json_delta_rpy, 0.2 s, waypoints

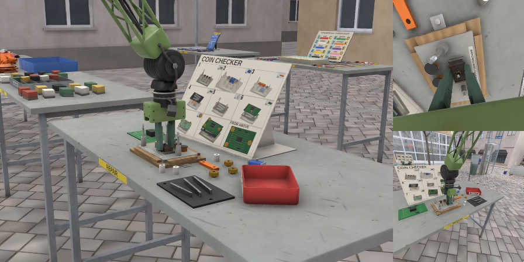R 855 63 877, 0 0 -100, -100 -1 0, 25. Base. Camera 264 -1069 1245, 51 83 -24, 85 -52 0

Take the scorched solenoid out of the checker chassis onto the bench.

{"arm": {"position": {"x": 0.0, "y": 0.0, "z": 4.0}, "rotation": {"roll": 0.0, "pitch": -0.1, "yaw": 0.0}, "grip": 0.13}, "base": {"forward": 0.1, "left": -0.2, "turn_left": 0.0}}
